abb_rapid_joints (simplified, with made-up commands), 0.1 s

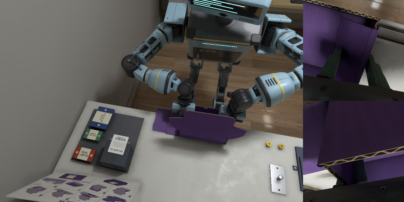R joints 108 36 -87 117 -134 84 -99, 542 -122 840, 54 2 -84, -2 100 1, 3. L joints 144 24 -121 102 -72 59 -111, 510 86 872, 5 -12 -99, -2 99 -12, 43. Torso joints 350. Base. Camera 1036 -83 1812, -52 -19 -83, -24 97 -7
T_ROB_R: MoveAbsJ [107.9,36.3,-87.1,117.1,-133.6,84.2,-99.1], v10, fine, tool0;
T_ROB_R: g_MoveTo 2.6;
T_ROB_L: MoveAbsJ [144.1,24.2,-120.5,101.8,-72.3,59.5,-110.5], v10, fine, tool0;
T_ROB_L: g_MoveTo 43.0;
Set_torso [350.0];
Set_base [0.0,0.0,0.0];

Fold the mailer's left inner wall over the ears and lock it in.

T_ROB_R: MoveAbsJ [106.9,36.6,-87.8,116.8,-135.0,82.2,-99.3], v80, fine, tool0;
T_ROB_R: g_MoveTo 0.0;
T_ROB_L: MoveAbsJ [143.1,20.0,-122.7,99.6,-74.2,61.6,-108.5], v200, fine, tool0;
T_ROB_L: g_MoveTo 33.5;
Set_torso [349.0];
